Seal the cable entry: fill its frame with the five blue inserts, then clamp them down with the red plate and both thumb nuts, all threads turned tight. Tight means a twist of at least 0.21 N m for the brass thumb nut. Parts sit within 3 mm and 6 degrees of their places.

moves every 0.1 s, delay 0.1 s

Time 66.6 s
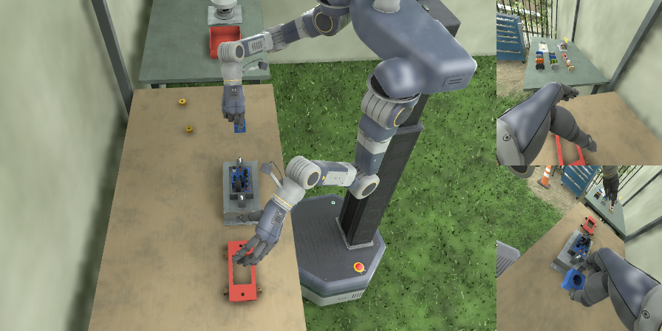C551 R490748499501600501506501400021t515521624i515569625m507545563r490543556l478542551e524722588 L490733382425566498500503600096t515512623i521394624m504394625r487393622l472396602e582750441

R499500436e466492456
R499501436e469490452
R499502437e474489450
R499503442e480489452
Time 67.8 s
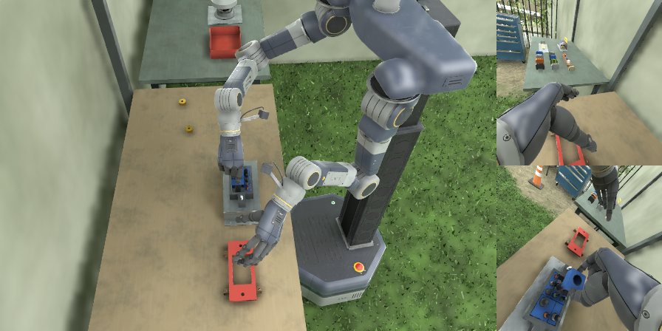C551 R488751448500600500505500400021t515521624i515569625m507545563r490543556l478542551e501714548 L490733382425566498500503600096t515512623i521394624m504394625r487393622l472396602e582750441

hold
R501500501
R501500502
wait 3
R501503501
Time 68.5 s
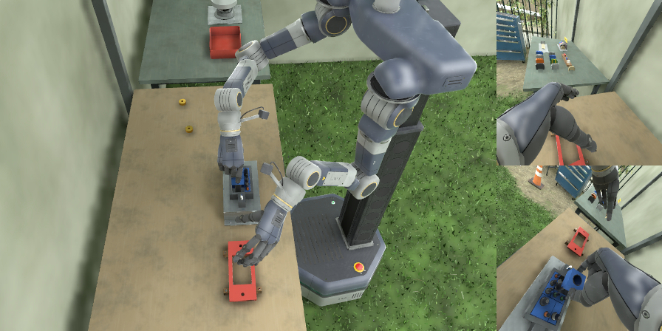C551 R488751448500600500505500400021t515521624i515569625m507545563r490543556l478542551e501715548 L490733382425566498500503600096t515512623i521394624m504394625r487393622l472396602e582750441

R501508501
R501511501499500501500
R501513501
R500514501
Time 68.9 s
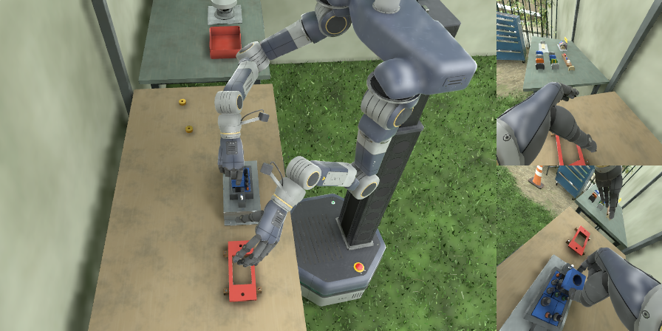C551 R488754448500600500505500400021t515521624i515569625m507545563r490543556l478542551e503716548 L490733381425566498500503600096t515512623i521394624m504394625r487393622l472396602e582750441

R500514501
R501512501
R501509501
R501505501
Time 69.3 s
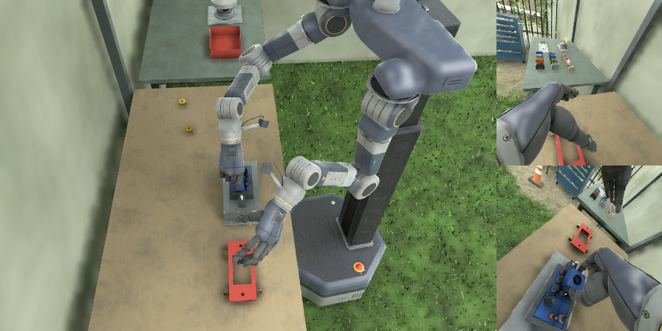C551 R488760448499600500505500400021t515521624i515569625m507545563r490543556l478542551e505719548 L490733381425566498500503600096t515512623i521394624m504394625r487393622l472396602e582750441

hold
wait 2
Rt500509498i501491498
Rt499500500i500499500
Rt500498500i500501500
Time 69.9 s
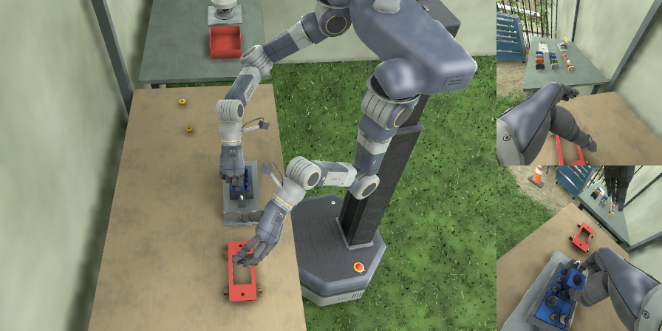C551 R488762448499600500505500400021t515521624i515570625m507545563r490543556l478542551e505720548 L490733381425566498500503600096t515512623i521394624m504394625r487393622l472396602e582750441

R501499501t500497500i500503500
R501498501t500496500i500504500
R501497501t499495500
hold
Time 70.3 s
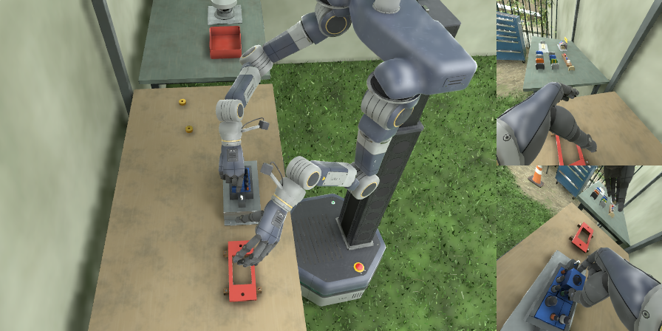C551 R488762448499600500505500400024t516520624i515573626m507545563r490543556l478542551e505720548 L490733381425566498500503600096t515512623i521394624m504394625r487393622l472396602e582750441

Rt499495500
Rt499495500
hold
Rt500496500
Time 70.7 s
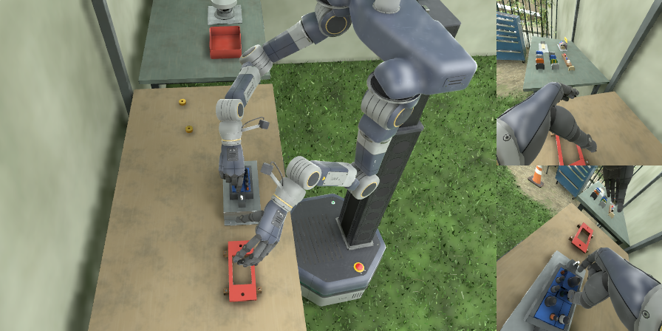C551 R488761448499600499505500400028t515516624i515575626m507545563r490543556l478542551e505720548 L490733381425566498500503600096t515512623i521394624m504394625r487393622l472396602e582750441

hold
hold
R501499501t500500501 Li501500500r500513502l500503502
Li502500500m501500500r501546492l502524507
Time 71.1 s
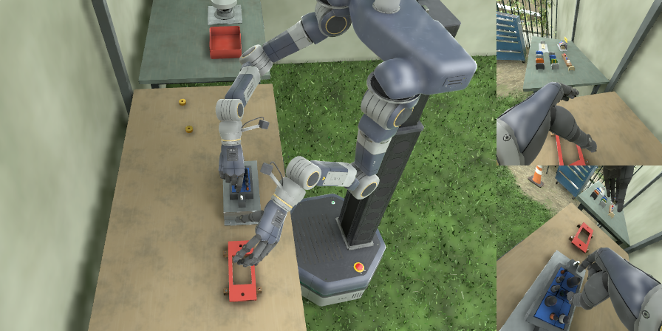C551 R488761448499600500505500400032t515513624i515575626m507545563r490543556l478542551e505720548 L490733381425566498500503600096t515512623i521394624m504394625r487393622l472396602e582750441

Rt500501500 Li502500500m502500500r502561468l506556494
Rt500501500 Lm502500500r502549450l507561465
Rt500502500 Lr502521458l504538454
Rt500502500 Ll501509465
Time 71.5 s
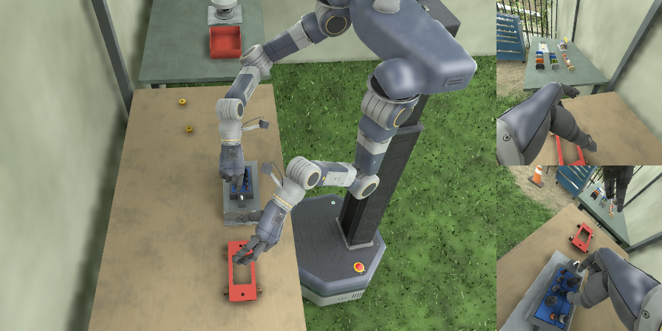C551 R488761448499600500505500400031t515513624i515575626m507545563r490543556l478542551e505720548 L490733382425566498500503600096t515512623i523394624m506394625r490459582l478460584e582750441

Ll500500488
Lt500499500i501504501m500502500r500500494l501499495
R501492501t500502499e495494500 L501501501497503497500t500497501
R501481501 L500505501493507491500t500484504i500510503m500508501l501499497
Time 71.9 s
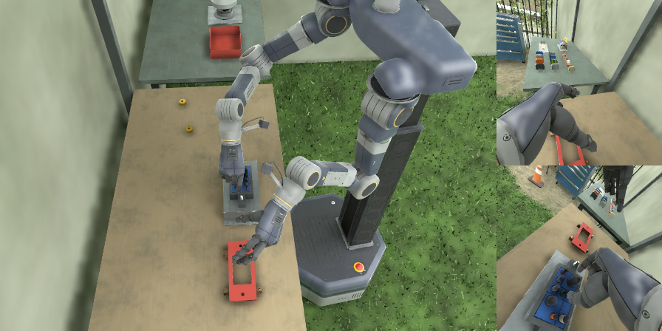C551 R488761448499600500505500400030t515515624i515575626m507545563r490543556l478542551e505720549 L490733382425567498501504600096t515512623i524397625m506395625r490460568l479462561e582750441

R498470511502501502500t500502500i500502500m500499503r500499502l500499501 L499510502488514483500t500497501i500501500m500503500l500499499
R493463525504503504500m500499506r500496504l501497503 L499515502483523476500
R489468540505504506500r500499505l500499504 L499518503482530473500i500497499
R486479553507505508500m500500506r500499503l500499503e499489536 L499521503483533473500
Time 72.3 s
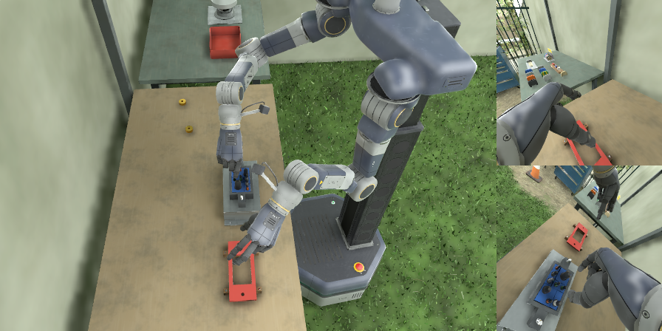C551 R486747456495600503502504400028t515517624i515576626m507544567r490541559l478540553e501714552 L491740382447585500531520593091t515507625i524403627m506399625r490460566l479461559e580750439

R484487560508506509500m500500506r500501505l501499505e503490541 L498522503486536475500
R484492561508506509500e508493542 L499523503489538477500
R483493561508506510500l501500504e512495541 L499526503492539480500
R483494561508506510500r500500502l500500502e515495541 L500529502495539483500
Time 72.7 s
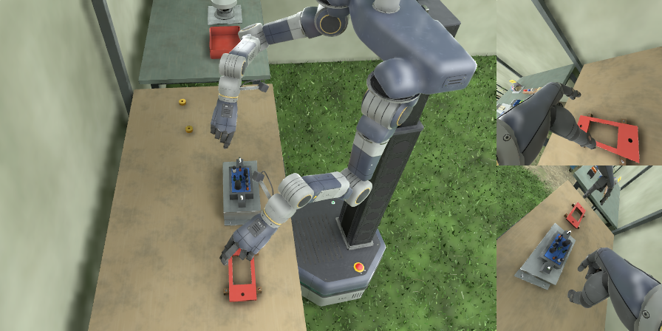C551 R478742482482597516492514401028t515517624i515577626m507544574r490541564l479539558e503711570 L491751383482598501581514557094t515508624i524401626m506398625r490460566l479461559e575749433

R484494561508505510500e518495540 L501532502497535488500
R484494561508505511500r500499501e522495539 L501534502498530493500
R483494561507506511500r500499501e526496537 L501530501499521496500
R483494561507506511500e529497535 L501522501499510499500
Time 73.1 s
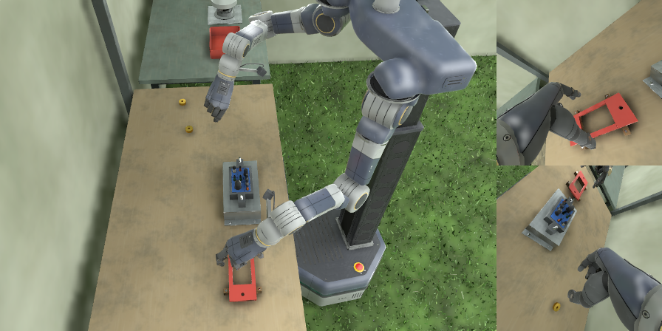C551 R470739510468590528480523405028t515517624i515577626m507544574r490541566l479539560e512709588 L491766384499600501600501510094t515508624i524401626m506398625r490460566l479461559e572747427

R484494561507505511500e532497533 L501512501
R484495561507505511500e534497530 L502504501500500500500
R483494560506505512500e537498527
R483494560506504512500
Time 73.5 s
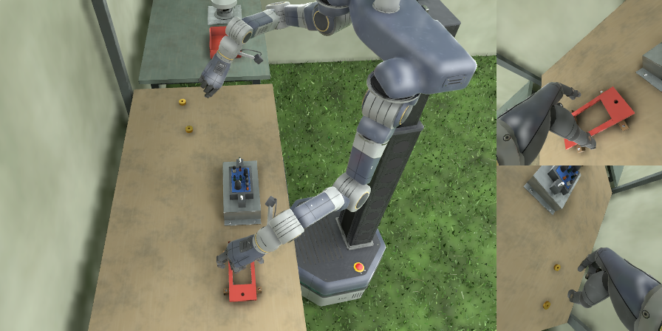C551 R463736538456581540468528409028t515517624i515577626m507544574r490540566l479539560e527708603 L491770384500600500600500505094t515508624i524401626m506398625r490460566l479461559e572747428

R484495557506504511500
R486496552505504510500
R489496540504503508500
R493497526503502506500
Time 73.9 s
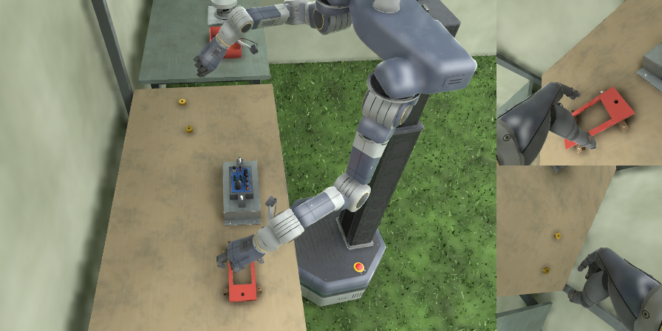C551 R455734563447569549458529414028t515517624i515577626m507544574r490540566l479539560e544708611 L491770384500600500600500505094t515508624i524401626m506398625r490460566l479461559e572747428

R497498513
hold
R501499501500501501500
hold
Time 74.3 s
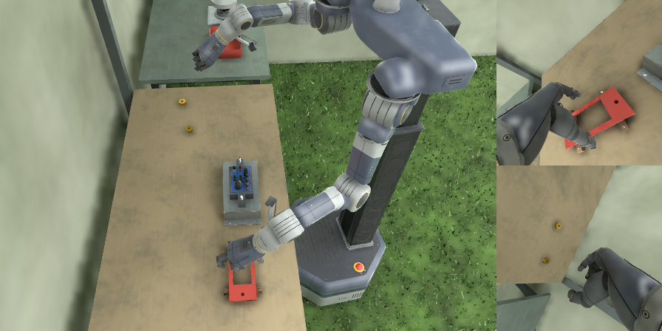C551 R454733568445566551456529415028t515517624i515577626m507544574r490540566l479539560e549709612 L491770384500600500600500505094t515508624i524401626m506398625r490460566l479461559e572747428

R501499499500500500500
R501499499
Lt500498500i500497499m500502500
L500506500t500495500i500500499m500505500
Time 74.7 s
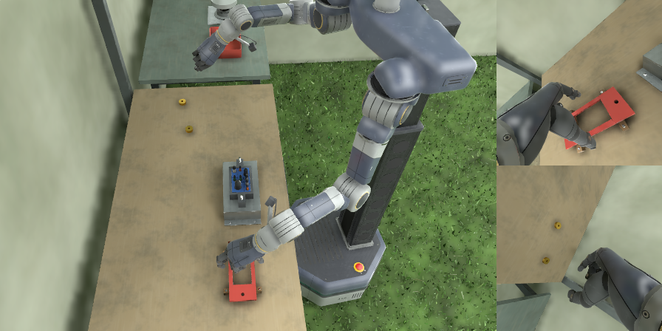C551 R454733568445566551456529415028t515517624i515577626m507544574r490540566l479539560e549709612 L491770384500600500600500505094t515508624i524401626m506398625r490460566l479461559e572747428

L500515500i500500499
L501520500t500495500i500499499m500505500
L501521499t500495500i500497498m500505500
L501517499t500495500m500505500
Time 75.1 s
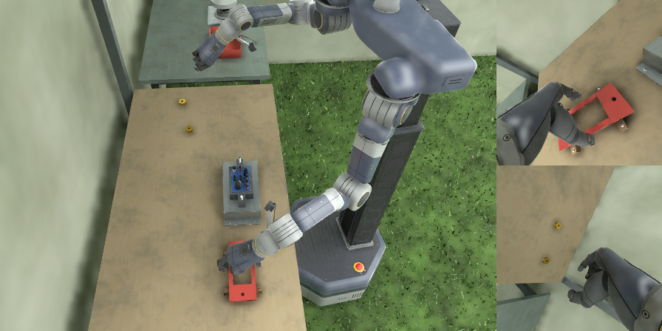C551 R454733568445566551456529415028t515517624i515577626m507544574r490540566l479539560e549709612 L491777384500600500600500505083t515502624i523405627m506404625r490460566l479461559e573748429

L501511500t500495500i501492498m500505500
L501505500t500496500i501491498m500505500
Lt500498500i501493498m500501500
L501500500t500487501i500503501m500506500r500499498l500500499
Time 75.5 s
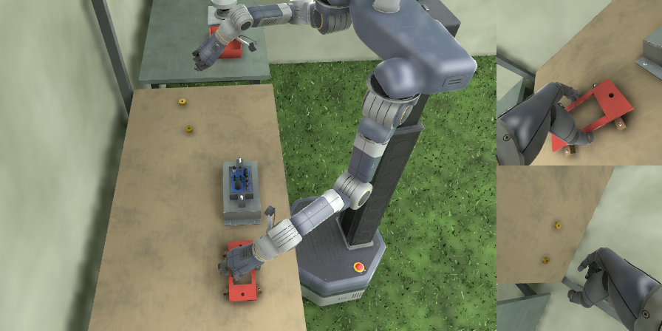C551 R454733568445566551456529415028t515517624i515577626m507544574r490540566l479539560e549709612 L491781384500600500600500505080t515498624i524399626m506408625r490460566l479461559e574748430

Lt501476499i499510502m500511499r500500497l500500497
Lt501470497i499513502m500515498r500500497l501500497
Lt501473497m500516498r500500497
Lt501473496i500509501m500520497r500500497l501499498
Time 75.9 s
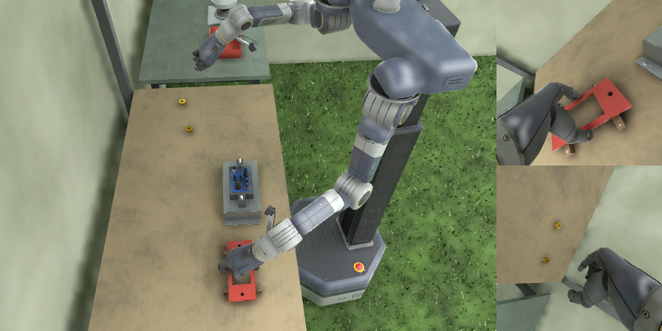C551 R454733568445566551456529415028t515517624i515577626m507544574r490540566l479539560e549709612 L491781384500600500600500505072t516493625i523406627m506407625r490460563l479461557e574748430

Lt501473497l501499498
Lr500500497l500500498
L501493500t500473497m500520498l500500498
L501482500
L500466505i499508501r500499498l500499498
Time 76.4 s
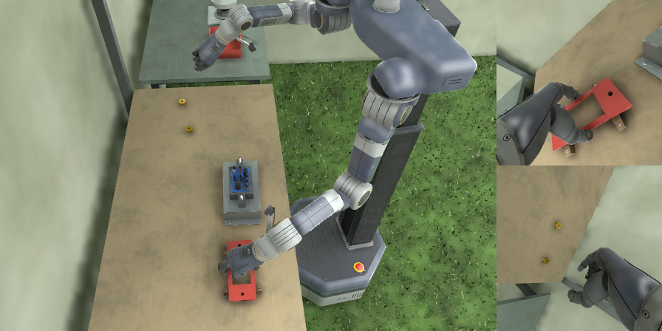C551 R454733568445566551456529415028t515517624i515577626m507544574r490540566l479539560e549709612 L491781384500600500600500505072t516493625i523406627m506407625r490460559l479460554e574748430

L501453514
L501452528e497499495
L501458542r500499499l500499499
L500470553
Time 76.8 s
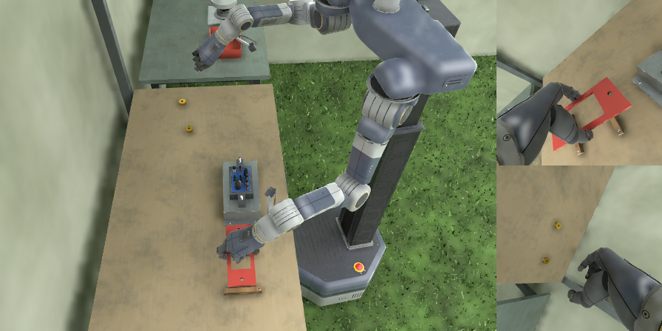C551 R454733568445566551456529415028t515517624i515577626m507544574r490540566l479539560e549709612 L491763391500600500600500505072t516493625i523406627m506407625r490459558l478459552e573748428

L500481560500501500500
L500490562r499499499
L500495562
L500499562
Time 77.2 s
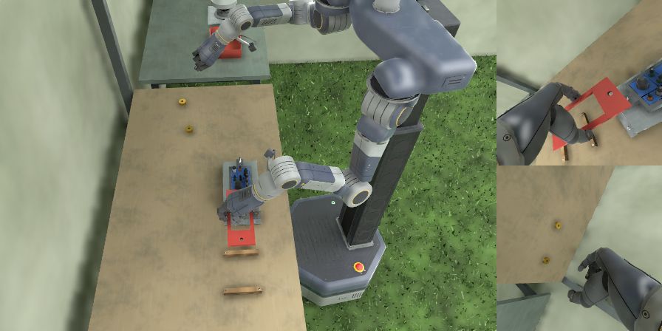C551 R454733568445566551456529415028t515517624i515577626m507544574r490540566l479539560e549709612 L491754416500600500600500504072t516493625i523406627m506407625r490458557l478458551e575749434

L500500562
L500501558501501500500
L501503552
L501504539
